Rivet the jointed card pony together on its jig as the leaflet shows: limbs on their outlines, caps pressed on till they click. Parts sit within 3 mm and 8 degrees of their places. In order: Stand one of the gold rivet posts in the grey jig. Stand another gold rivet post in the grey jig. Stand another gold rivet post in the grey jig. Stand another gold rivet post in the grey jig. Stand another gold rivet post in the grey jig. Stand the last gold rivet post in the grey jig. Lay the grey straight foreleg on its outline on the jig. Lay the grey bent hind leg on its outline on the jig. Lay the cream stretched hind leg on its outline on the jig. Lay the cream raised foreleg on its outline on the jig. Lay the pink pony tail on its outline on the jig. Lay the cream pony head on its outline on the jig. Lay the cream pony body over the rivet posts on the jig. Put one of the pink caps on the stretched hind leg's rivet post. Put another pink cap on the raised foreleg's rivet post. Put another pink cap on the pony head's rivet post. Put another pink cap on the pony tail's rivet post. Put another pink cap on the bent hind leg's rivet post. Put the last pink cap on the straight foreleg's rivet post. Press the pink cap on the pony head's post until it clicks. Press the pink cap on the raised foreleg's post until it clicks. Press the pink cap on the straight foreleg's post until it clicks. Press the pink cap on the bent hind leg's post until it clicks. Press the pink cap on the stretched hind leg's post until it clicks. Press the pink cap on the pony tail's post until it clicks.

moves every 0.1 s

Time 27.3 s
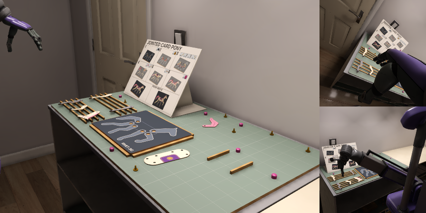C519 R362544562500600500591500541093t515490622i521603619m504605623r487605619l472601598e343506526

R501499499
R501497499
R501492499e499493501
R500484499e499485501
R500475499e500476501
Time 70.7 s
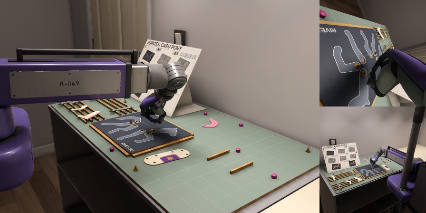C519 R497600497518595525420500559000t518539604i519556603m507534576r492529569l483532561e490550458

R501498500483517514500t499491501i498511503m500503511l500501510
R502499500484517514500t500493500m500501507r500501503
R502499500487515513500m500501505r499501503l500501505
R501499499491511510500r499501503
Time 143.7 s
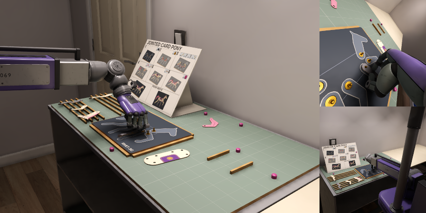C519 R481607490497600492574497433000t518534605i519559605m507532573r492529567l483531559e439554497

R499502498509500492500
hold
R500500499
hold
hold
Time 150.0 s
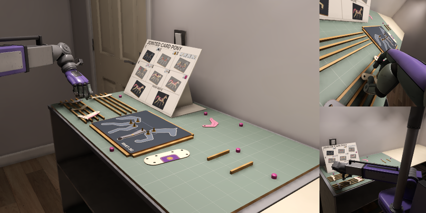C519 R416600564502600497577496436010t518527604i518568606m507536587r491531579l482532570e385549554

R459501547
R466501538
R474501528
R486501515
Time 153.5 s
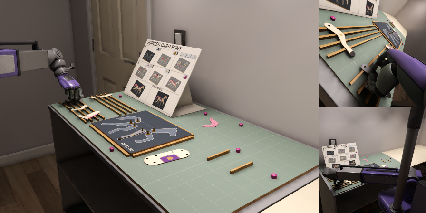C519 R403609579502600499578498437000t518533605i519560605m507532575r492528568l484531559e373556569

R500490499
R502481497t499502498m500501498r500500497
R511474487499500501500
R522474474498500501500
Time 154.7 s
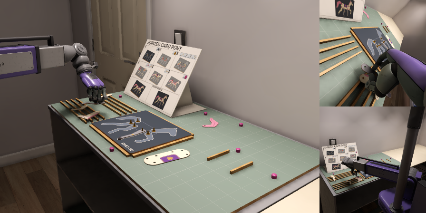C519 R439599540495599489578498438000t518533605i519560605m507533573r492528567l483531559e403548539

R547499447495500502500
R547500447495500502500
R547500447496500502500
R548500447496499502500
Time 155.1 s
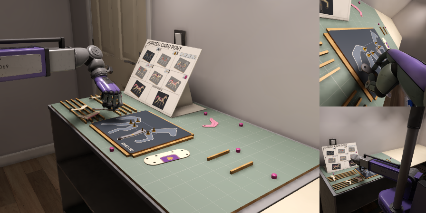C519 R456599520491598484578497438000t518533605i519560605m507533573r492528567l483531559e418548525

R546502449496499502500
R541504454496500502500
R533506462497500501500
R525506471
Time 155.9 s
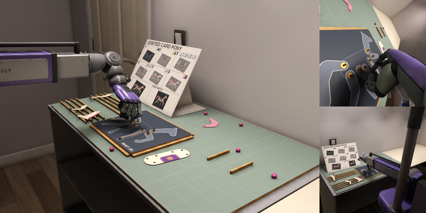C519 R473601501488597479579496438000t518533605i519560605m507533573r492528567l483531559e436550510

hold
hold
R500503499501500500500
R499507499
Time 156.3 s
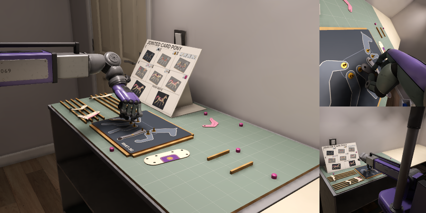C519 R473602501488597479579496438000t518533605i519560605m507533573r492528567l483531559e436551510

R499509499
R500508500501500500500
R500506500
R500504499
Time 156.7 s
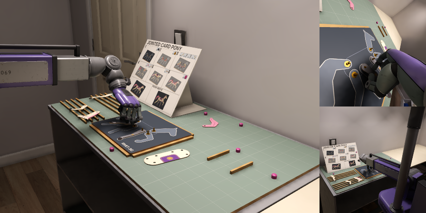C519 R473605502488597480579497438000t518533605i519560605m507533573r492528567l483531559e436553510

R499502498501500499500
R499502498503500497500
R499503497508500493500
R498504497512500490500
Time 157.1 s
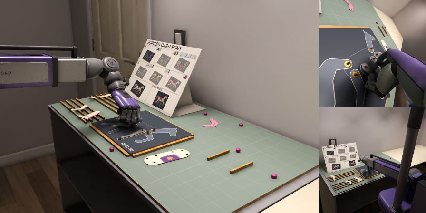C519 R473606501494599486578496438000t518533605i519560605m507533573r492528567l483531559e434554508

R498504497514500489500
R498504497513500490500
R499502498509500493500
hold
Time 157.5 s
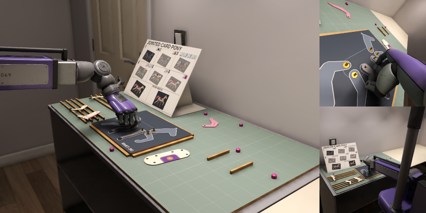C519 R473607501505600500578497438000t518533604i519560605m507533573r492528567l483531559e427555500

hold
hold
hold
R499501499
Rt499503498i501493496m500500501r500501499
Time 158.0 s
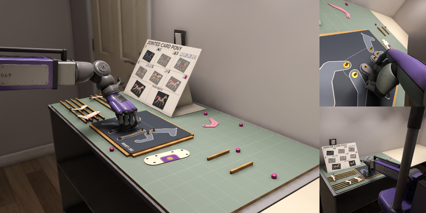C519 R473608501505600501578496438000t518533605i519560605m507533573r492528567l483531559e427555500

R499501499t499501500i500498499r500500499
R500500499t500499500i500501500m500500499r500499500l500500499
Rm500500499r500499500l499500500
Rt500498499i500502500l500500501
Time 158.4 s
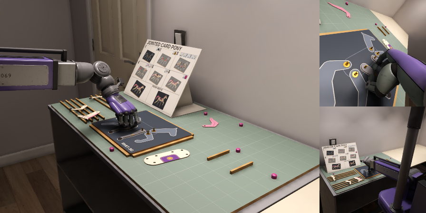C519 R473608501505600501578496438000t518533605i519561605m507533572r492528567l483530558e427556500

Rt500496500i499504501m500501506r500500503l500500505
Rt500494500i499507501m500502509l500501505
Rm500503509r499503506l500500504
Rm500501503r499502505l500501507
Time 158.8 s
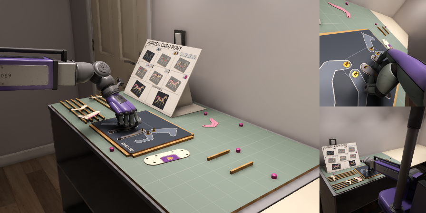C519 R473608501505600501578496438010t518527604i518568606m507535581r492529573l483531564e427556500

Rm499502506
Rr500501503l500501505
R500496499m500501503r500501502
R500492499m500500502r500501502
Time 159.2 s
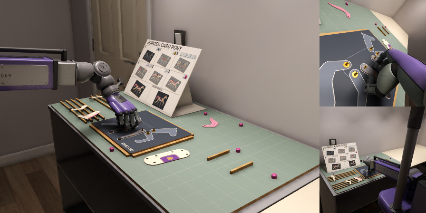C519 R473608501505600501578496438011t518526604i518568606m506536586r492531578l482531569e427556500

R500487499m500500501l500501502
R499484501i499501500
R494483512
R488484527
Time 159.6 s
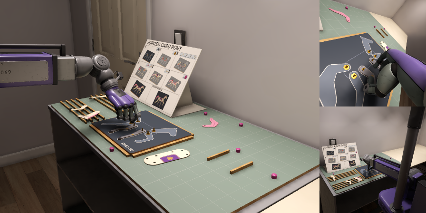C519 R472602504505600501578496438011t518526604i517569606m506536587r491531579l482532570e426551501

R482490545
R478494557499500501500
R475498564499499501500
R475499566
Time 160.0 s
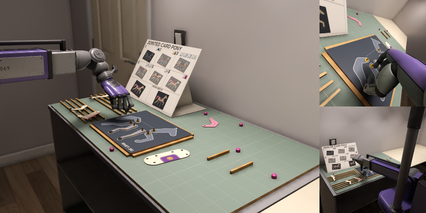C519 R464600525505600499578496438011t518526604i517569606m506536587r491531579l482532570e421549518

R474500567
R474499568501499501500
R473499568
R474499567500499502500
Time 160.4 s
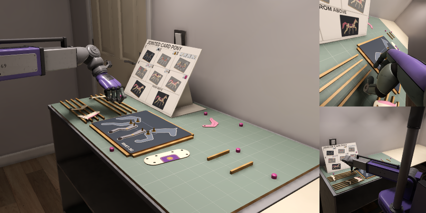C519 R454600551505600499579496439011t518526604i517569606m506536587r491531579l482532570e415549541

R474499567
R474499567500499501500
R474499566501499501500
R474499567
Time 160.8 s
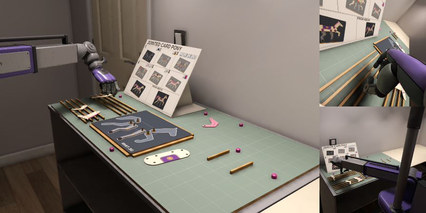C519 R444600576503600499579496439011t518526604i517569606m506536587r491531579l482532570e408549565

R475500564501498501500
R477500559
R481501547500499501500
R486500535
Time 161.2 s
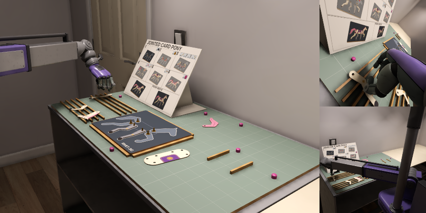C519 R435601597503600498580497440011t518526604i517569606m506536587r491531579l482532570e401549586

R492500520
hold
hold
hold
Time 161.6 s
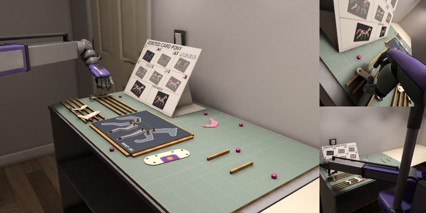C519 R434601601502600498580497440011t518526604i517569606m506536587r491531579l482532570e400550591

hold
hold
R500506499
R501513499
R501518499
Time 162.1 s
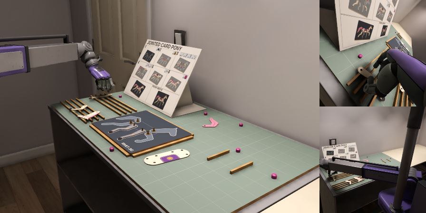C519 R434604601502600498580497440011t518526604i517569606m506536587r491531579l482532570e400552591

R501517499
R500512499
R500508499
R499504499
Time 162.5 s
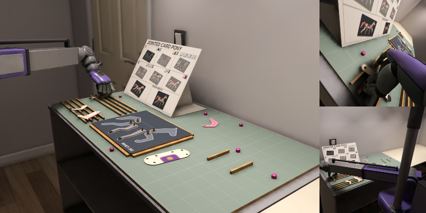C519 R434609601502600498580497440011t518526604i517569606m506536587r491531579l482532570e400556591

hold
hold
R500500499t500504500i501496499
Rt500505500i501495499
Ri501495499
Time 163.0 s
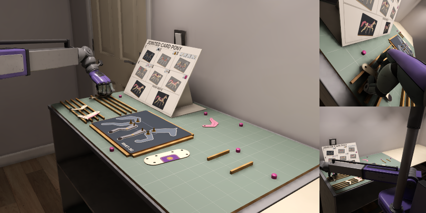C519 R434609601502600499580497440008t518529604i518566605m506536587r491531579l482532570e400557591

Rt500503500i500495499
Ri500495499
Rt500502500i501495499
Rt500503500i501496499
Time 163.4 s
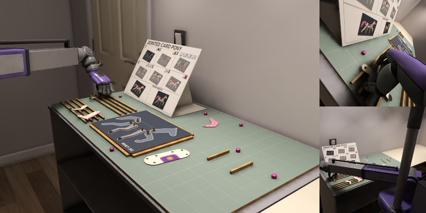C519 R434609601502600499580497440002t517531604i519560604m506536587r491531579l482532570e400557591

Rt500504500i501496499
Rt500501499i500499499r500500499
Rt500503498i500496498m500499497r500499496l501500498
R500499499m500498496l501499496
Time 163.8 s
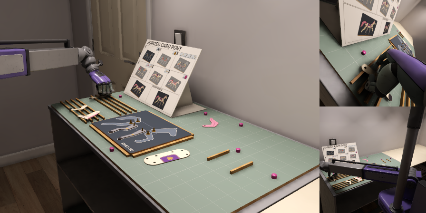C519 R434609601502600499580497440001t517532604i519560604m506536586r492531578l482532569e400557591

R500497499m500498496r500499496
Rm500498496r500499496l501499496
R500497499m500498496r500499496l501499496
Rm500499496r500499496l501500496
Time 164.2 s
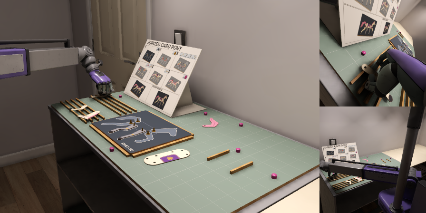C519 R434609601502600498580497440000t518532605i518561605m506533581r492530573l483531564e400556591

Rm500499496r500499496l501500497
Rm500499496r500499496l501500498
R500497498m500499496r500499496l500500498
R500489498
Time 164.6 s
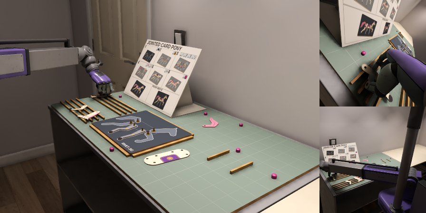C519 R434608601502600498580497440000t518532605i518561605m506532576r492529569l483530560e400556591

R501480495
R506474482499503501500m500501498r500500497
R513474465498506502500
R520482447497509502500
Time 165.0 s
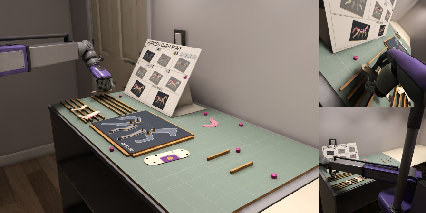C519 R437601595501600497578498438000t518532605i518561605m507533573r492528567l483531559e403549587

R523491436496510503500
R525497431496511503500
R525499431496512504500
R525500431496512504500
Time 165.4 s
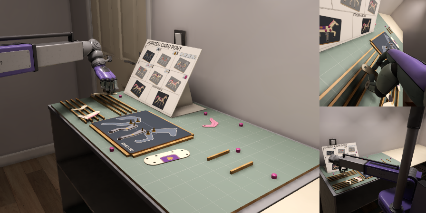C519 R445598571496600493569498428000t518532605i518561605m507533573r492529566l483531559e414547569

R525500431496512504500
R526499431496512504500
R526499431496512504500
R526500430496512504500
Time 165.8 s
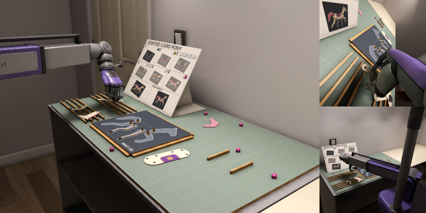C519 R455598546490599490557498418000t518532605i518561605m507533573r492529566l483531559e427547550

R525500431496511504500
R524502434497511504500
R523504438497510504500
R518506449497509503500
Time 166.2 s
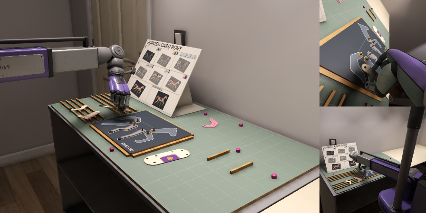C519 R464599521483598489545498411000t518532605i518561605m507533573r492529566l483531559e439548532

R514506462498506502500
R508504478
R503501490499501501500
hold
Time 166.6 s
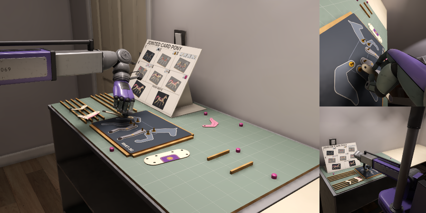C519 R468601511480597488541497409000t518532605i518561605m507533573r492529566l483531559e444550524

hold
hold
R500503499500500499500
R501507500
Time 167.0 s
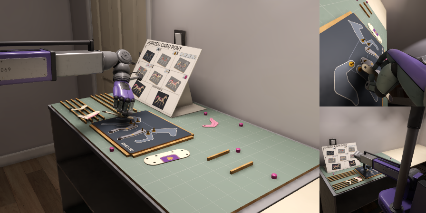C519 R468602511480597488540497409000t518532605i518561605m507533573r492529566l483531559e444551524

R501509500
R501508500
R500506499
R499504499
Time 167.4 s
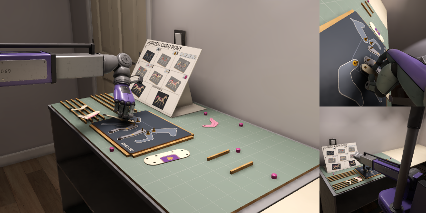C519 R468605512480597487540496409000t518532605i518561605m507533573r492529566l483531559e445554525

R499502498501499498500
R499502498502499496500
R498503498504500491500
R497504498506500487500
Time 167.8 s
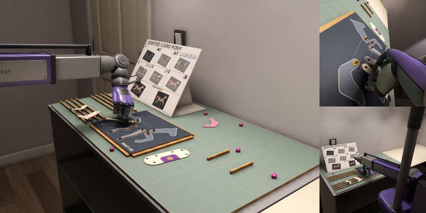C519 R468606511487599491541496409000t518532605i518561605m507533573r492529566l483531559e442554523

R497504498507500484500
R498503498507500485500
R498501498504500490500t500504499i500496499r500501498
R499500499502500495500t500500501i500500501m500504514r499503511l499502512
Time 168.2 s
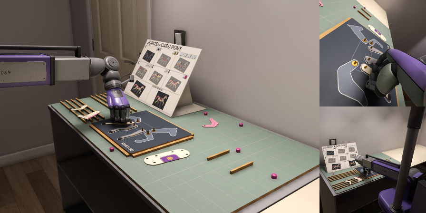C519 R468608511504600498540496408000t517536603i519555602m507533573r492529567l483531559e433555519

Rt500503501i500497500
Rt500504501
hold
Rt500504500
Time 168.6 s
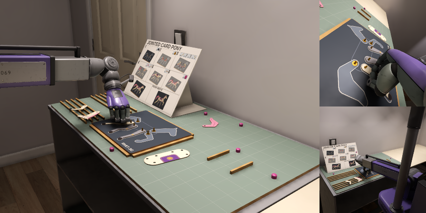C519 R468608512504600498540496408000t517539604i520553603m507537586r491532578l481532570e433556519

R500498499t500503500
R500496499500500501500t500503500
R500492499498500504500t500503500
R501490499496501508500
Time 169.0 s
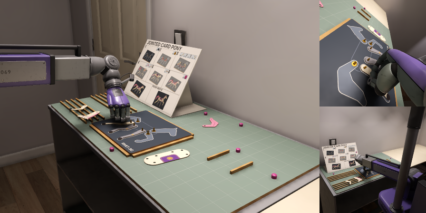C519 R467606512501600496540496409000t517542605i520554603m507537586r491532578l481532570e434555520

R501491499493501513500t500499499i500498499m500499500l501500500
R501495499492501515500t501500498i501497498m500498497r500499496l501499498
R501498499493501514500m500498496l501499496
R501500499495501510500m500498496r500499496l501499496
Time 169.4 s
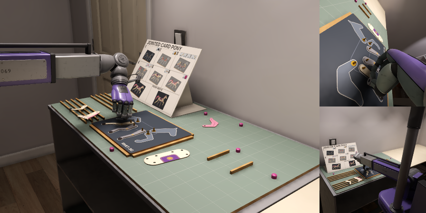C519 R467604511484598487540495408000t518540604i520552602m507535583r491531575l482531567e442553524

R500500499497501506500m500499496r500499496l501500497
Rm500499497r500499496l501500498
Rm500500497r500499496
hold
Rl501500500
R500499497499499501500
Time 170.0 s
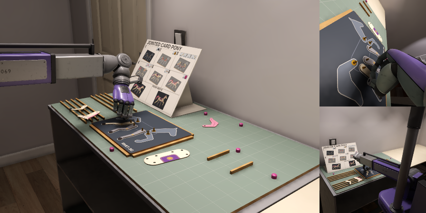C519 R467605511480597485539494408000t518540604i520552602m507534579r492530571l482531564e444554526

R500499495498499503500
R500499495
R500500496500499500500
R498502497503499494500
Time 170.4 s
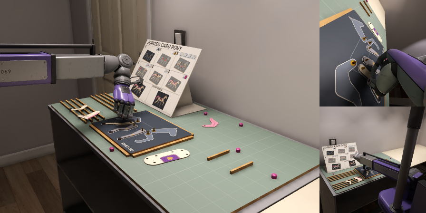C519 R467605510478596484540493409000t518540604i520552602m507534579r492530571l482531563e445554525

R497504497505500488500
R496504498507500484500
R497504498507500483500
R498502498505500488500
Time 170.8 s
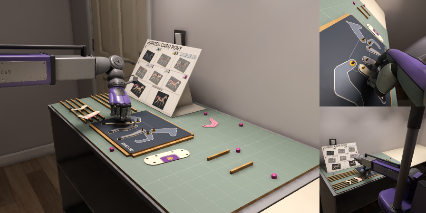C519 R467606510496599491540493408000t518540604i520552602m507534579r492530571l482531563e437555521

R499501498503500494500
hold
hold
hold
R500500499500501500500
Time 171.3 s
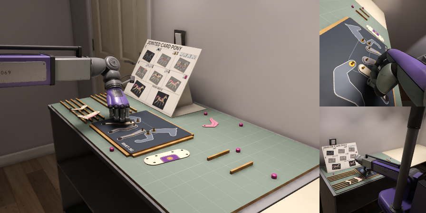C519 R467607510501600493539494408000t518540604i520552602m507534579r492530571l482531563e434556520

R499501498500502500500
R499501498500502500500t500498500i500503501m500500502r500500501l501501502
Rt499492502i498511503m500501505r500501503l500500504
Rt498489500i497516503m500502507r500502506l500500505
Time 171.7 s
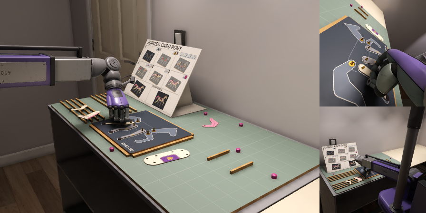C519 R467607510501600493537493407000t518538604i520557603m507534581r492530573l482531565e434556520

Rt499490501m500502506r500501503l500500504
Rt501492501r500501503
Rt501496500l500501502
hold
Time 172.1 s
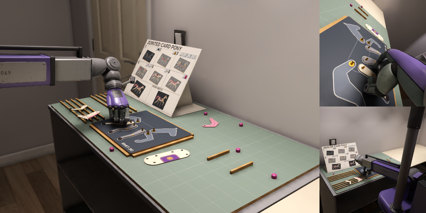C519 R467607510501600493537493407011t518526605i517569605m507536587r492532578l482531569e434556520

R500499499
R500496499l500501501
R500492499
R500487499
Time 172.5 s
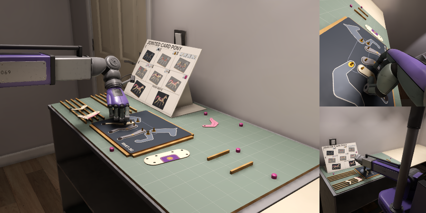C519 R467606510501600493537493407011t518526604i517569605m507536587r492532578l482532570e434555520

R498484500500499500500t500501500
R491484508500495500500
R481487517500489500500
R469491529501482500500
